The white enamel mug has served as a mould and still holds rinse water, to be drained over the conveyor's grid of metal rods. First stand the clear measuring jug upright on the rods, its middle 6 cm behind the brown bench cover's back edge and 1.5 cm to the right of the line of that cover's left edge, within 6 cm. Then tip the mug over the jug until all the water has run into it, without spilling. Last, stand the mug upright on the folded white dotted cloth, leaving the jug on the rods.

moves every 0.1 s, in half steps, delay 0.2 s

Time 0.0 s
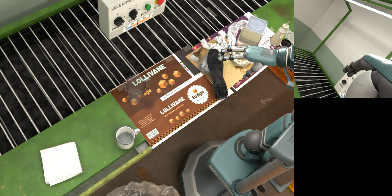C562 R593711391453588511417452529096t515488623i521606624m504606625e676761370

hold
Rt500499499i500502499
Rt500492497i500509496m500505498
Rt499485492i500517490m500513493
Rt500479487i500523484m500519487
Rt500482487m500518486
Rt498489490i500511489
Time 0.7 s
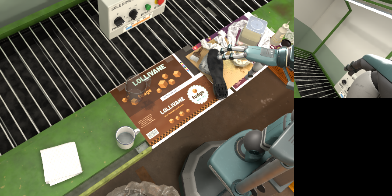C562 R593711391453588511417452529096t515478619i521615620m504614622e676761370

Rt500495494m500507494
hold
Rt501501500i500498501m500499500
R498502501t501505504i500494505m500495504
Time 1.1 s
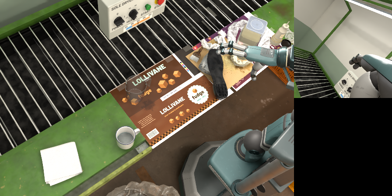C562 R593711391453588511417452529096t514464607i521630607m504629609e676761370

hold
R498502501t500504505m500496504
Rt500501501m500499500
Rt500507504i500494503m500497501
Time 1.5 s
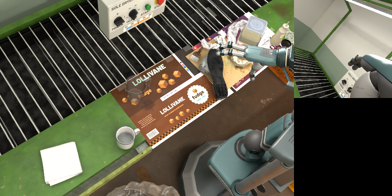C562 R592712391453588511417452529096t515468610i521625611m504626612e676761370

Rt500501500i500498501m500499500
Rt500505503i500495503m500497502
R487506506496502501500t500498499i500502500m500501500
R464518514492506500500t500503502i500498501m500499501
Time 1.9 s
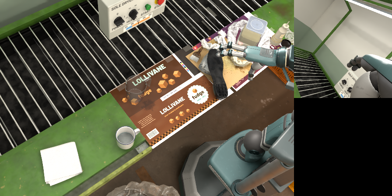C562 R592712391453588511417452529096t515472613i521621614m504623613e676761370

R440534524487508499500t500497499i500504498m500502500
R424546533484512500500
R417556537482514501500i500503498
R414562541480514501500
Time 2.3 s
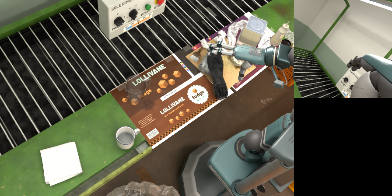C562 R584717395454589507418455536096t515472614i521622614m504624614e675761370

R414566543480514501500t500499499
R416570543480516503500
R421574544480516503500
R425578545480516501500
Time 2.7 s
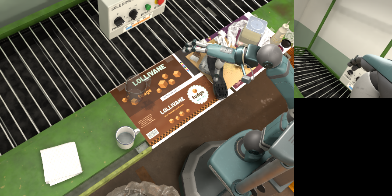C562 R566730403454589499423461551096t515469612i521623612m504624614e671761371

R429580544482516501500
R431584543482514503500
R437586544482516503500
R439590545480516503500
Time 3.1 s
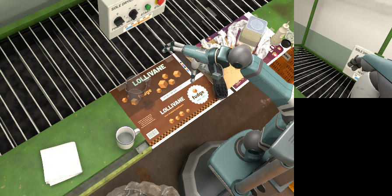C562 R550746411452588491430468564096t515469612i521623612m504624614e666760373

R443592544480516503500
R447594543480516503500
R453598541480516503500
R457600542480516503500
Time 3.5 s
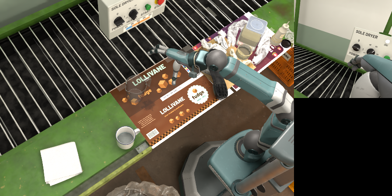C562 R537765420449585485439477576096t515469612i521623612m504624614e661760375

R461602541482518503500
R463604541482518503500
R468604537480518503500
R476600535482518503500
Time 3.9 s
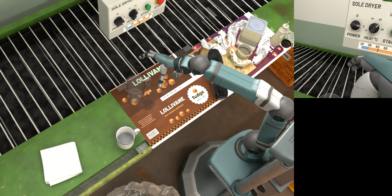C562 R528786428446581479449488585096t515469612i521623612m504624614e654760378

R483590531484516502500
R488576526488512501500
R492548517492508500500
hold
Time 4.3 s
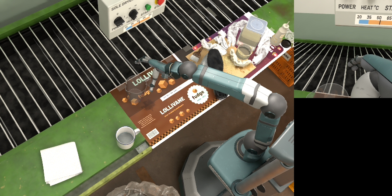C562 R522806434442577476460498591096t515469612i521623612m504624614e647761382

hold
R502498501
hold
hold
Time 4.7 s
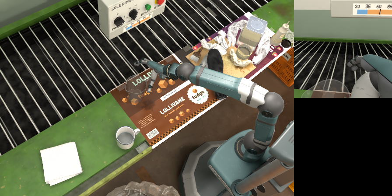C562 R522810436441577475462501592096t515469612i521623612m504624614e645762383

R495510495t500505503i500496503m500495503
R485520491500498500500t500506503i500496502m500497501
R478532487500496500500t500503502i500496503m500496503
R476534486500496500500t500504502i500497501m500498500
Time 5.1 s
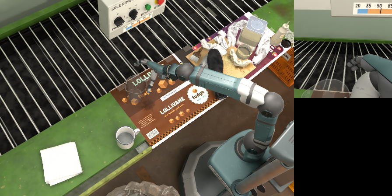C562 R521812435441577475461501592096t515471613i521622614m504622615e644762383

R476534486500496500500t500513506i500491504m500495502
R479530489501496502500t500500501i500501500m500499500
R483524492t500506503i500495503m500496502
R488518495500498500500t500493497i500505499m500502500
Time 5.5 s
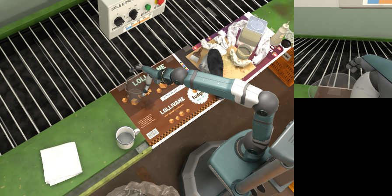C562 R516818433442577473459501591096t516480618i521615617m504618617e640763385

R493508496
R498504499t499494496i500504498
Rt500497498
Rt500499499
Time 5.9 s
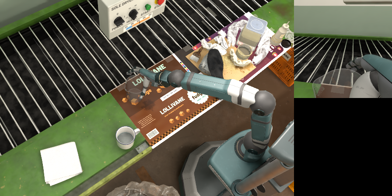C562 R514822431442577472458500591096t516475616i521619617m504619617e638764385

Rt500503502i500493504m500495504
Rt500512507i500488507m500489507
Ri500489507m500488507
Rt500507505i500490506m500488505
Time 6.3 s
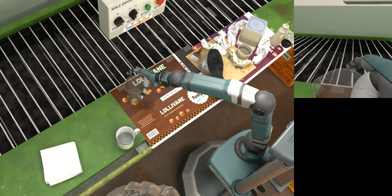C562 R514822432442577473458500591096t515475615i521616618m504618619e638764385

Rt500493496i500490504m500488503
R500500500i500500499m500489501
Rm500487500
Ri500505498m500488500
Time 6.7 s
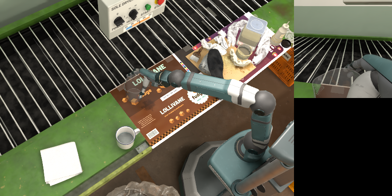C562 R514822432442577473458500591096t515478619i521606624m504602625e638764385

Rt500506502i500497502m500501500
Rt500515506i500490504m500501501
Rt500522508i499485504m500498500
Rt500517506m500493500
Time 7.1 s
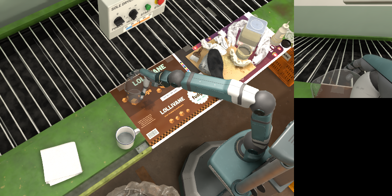C562 R514822432442577473458500591096t516475616i521608623m504596625e638764385

R498498501i499488503m500490500
R493484504m500489500
R484468510i500489503
R462460522
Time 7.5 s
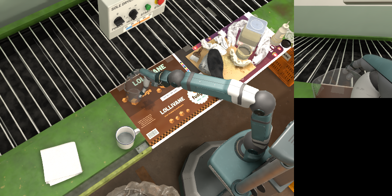C562 R514821432442577473458500591096t516484619i521603625m504597626e638764385

R441464534500502500500
R421480546
R412492550498502501500
R407500554
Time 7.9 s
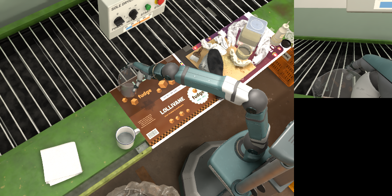C562 R505814437442577473458501591096t516483619i521603625m504596626e631767388

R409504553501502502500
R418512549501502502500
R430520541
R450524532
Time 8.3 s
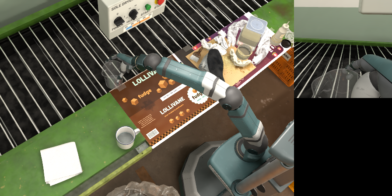C562 R485815448442577473459502591096t516483619i522603625m504596626e612779398

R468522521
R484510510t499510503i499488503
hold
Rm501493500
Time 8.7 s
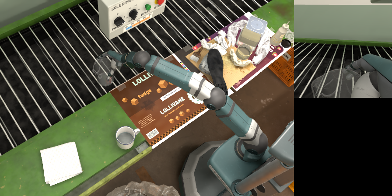C562 R476820453442577473460501591096t516483619i522603625m504596626e600794404

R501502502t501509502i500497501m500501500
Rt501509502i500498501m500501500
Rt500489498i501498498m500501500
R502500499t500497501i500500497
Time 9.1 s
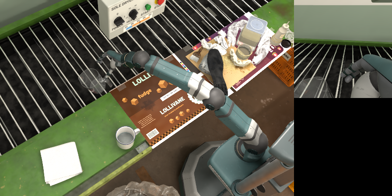C562 R476820453442577473460501592079t515496623i521591628m504588626e599795404

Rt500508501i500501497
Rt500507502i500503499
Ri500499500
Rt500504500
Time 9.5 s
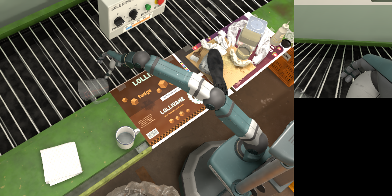C562 R476820453442577473460501592077t515497624i521590625m504588626e600794404

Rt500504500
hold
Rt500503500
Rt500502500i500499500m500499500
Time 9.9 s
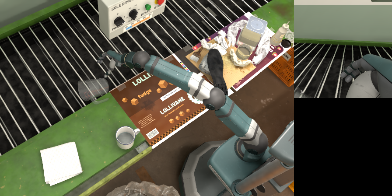C562 R476820453442577473460501592071t515503625i521589626m504588626e600794404

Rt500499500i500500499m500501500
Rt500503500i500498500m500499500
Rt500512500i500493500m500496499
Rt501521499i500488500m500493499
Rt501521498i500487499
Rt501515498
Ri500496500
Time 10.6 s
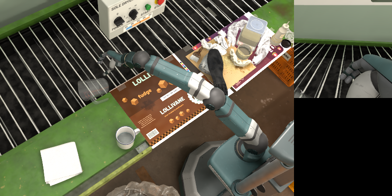C562 R476820453442577473460501592050t516517625i521580625m504583625e600794404

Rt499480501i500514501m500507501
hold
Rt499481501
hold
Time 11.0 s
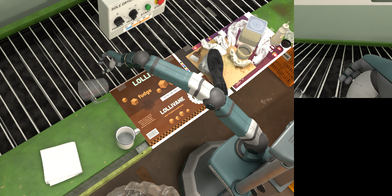C562 R476820453442577473460501592049t516518624i521581626m504585625e600794404

hold
R493504489502496499500t500490500i500509500m500509500
R484508477506492500500t500480498i500517498m500521498
R476514465508488500500t500481497i500518497
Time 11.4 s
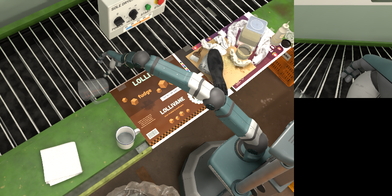C562 R476820453442577473460501591068t515505625i521589626m504589626e600794404

R472516458508486500500
R469518454510486499500
R470516456511486501500m500501500
R473514462509488502500
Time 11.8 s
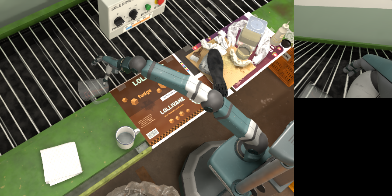C562 R471823446444579473452496588096t515486622i521607623m504609624e598796402

R480510472506492500500
R490506484
R496500493500498500500
hold
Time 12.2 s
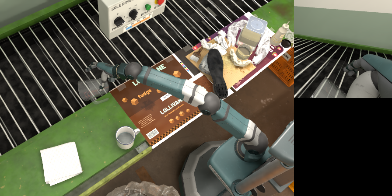C562 R466826439446580473445491583096t515485622i521608623m504609624e595799400

hold
hold
R502502499
Re502488499
Re502482499
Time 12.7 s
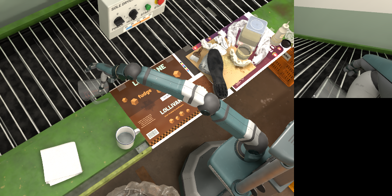C562 R465825439446580473445491583096t515485622i521608623m504609624e594799400

Re502474499
Re502466499
Re502480501
Re502452499
Re502456499
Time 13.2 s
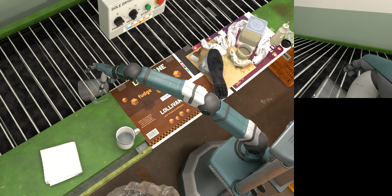C562 R466826439446580473445491583096t515485622i521608623m504609624e595799400

Re502468499
Re502468499
Re502466499
Re502466499
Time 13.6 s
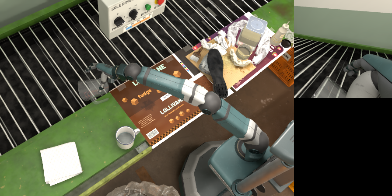C562 R466826439446580473445491583096t515485622i521608623m504609624e595796400

Re502466499
R500500500e500480500
Re502452499
Re502456499
Re500470500
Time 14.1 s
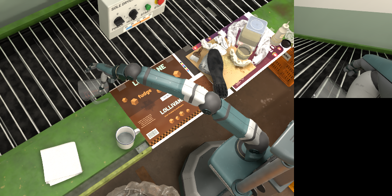C562 R466826439446580473445491583096t515485622i521608623m504609624e595795400

Re500470500
Re500468500
Re500468500
Re500468500
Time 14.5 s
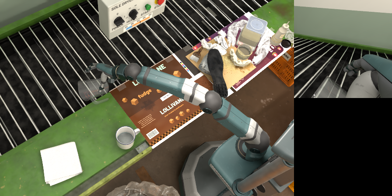C562 R466826439446580473445491583096t515485622i521608623m504609624e595794400

Re500468500
Re500468500
Re500468500
Re500468500
Re500468500
Re500468500
Re500468500
Re500468500
Re500468500
Re500468500
Re500468500
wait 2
R500498500
R500490500e500490500
R500476500e500476500
R500460500e500462500
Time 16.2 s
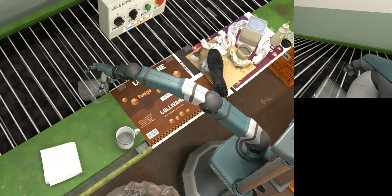C562 R466826439446580473445491583096t515485622i521608623m504609624e595794400

R500452500e500456500
R500442500e500454500
R501446502e500454500
R501452502e500454500
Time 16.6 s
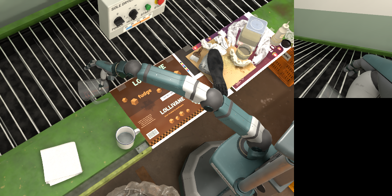C562 R465818438446580473445491583096t515485622i521608623m504609624e595787400

R500456500e500454500
R502454499e500454500
R502458499e500456500
R500460500e500458500
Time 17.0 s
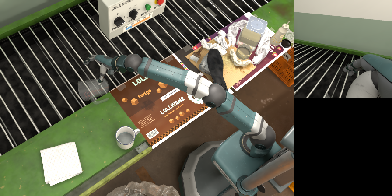C562 R465808439446580473445491583096t515485622i521608623m504609624e595777400

R500456500e500458500
R500456500e500458500
R500464500e500456500
R500476500e500460500
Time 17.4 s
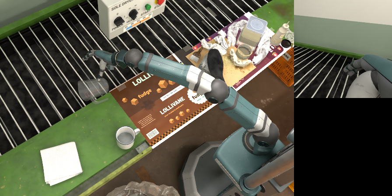C562 R466799438446580473445491583096t515485622i521608623m504609624e595768400

hold
hold
hold
hold
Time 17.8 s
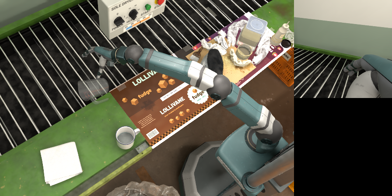C562 R466793438446580473445491583096t515485622i521608623m504609624e595761400

R501500502
R500516500499500498500
R500534500498500494500
R498552501499498490500
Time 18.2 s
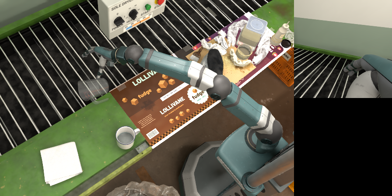C562 R465794439446580473445491583096t515485622i521608623m504609624e595761400

R498566501499498488500
R498580501498498486500
R498588501498498486500
R495596497498496486500
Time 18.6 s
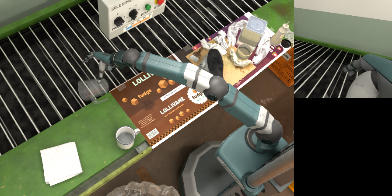C562 R465806439452583472444496582096t515485622i521608623m504609624e593765400

R490596494498496486500
R485586490497496490500
R482576486498496494500
R481560484
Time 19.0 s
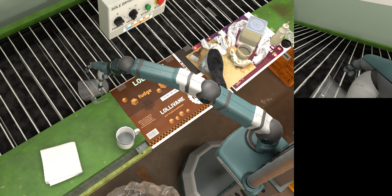C562 R464826438462587469441503581096t515485622i521608623m504609624e588775402

R483546484500498500500
R486532487501498502500
R489522490
R495512495
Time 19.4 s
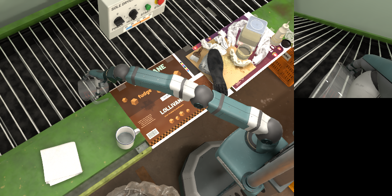C562 R461838434464588468440504580096t515485622i521608623m504609624e584786402

hold
hold
Rt500497498i500504498m500504498
Rt500496497i500505497
Rm500503498
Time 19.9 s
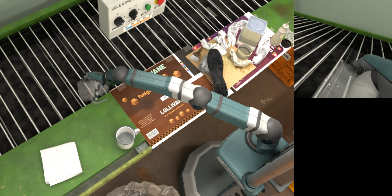C562 R460840433464587468439504579096t515484621i521609623m504609624e583789401

Rt500499499i500501499
hold
hold
Rt500510505i500489505m500488503
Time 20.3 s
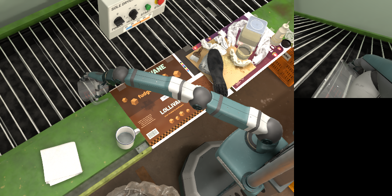C562 R460840433464587468439504579096t515480619i521613620m504613622e583789401

Rt500510505
Rt500510504i500490504m500489503
Rt500497499i500503499m500490502
Rt500501500i500501500m500498501
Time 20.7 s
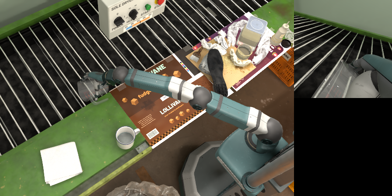C562 R460840433464587468439504579096t515485622i521607623m504605624e583789401

Rt500509503i500495502m500497501
Rt500519505i500488504m500497500
Rt500523505i500484504m500494500
Rm500494500
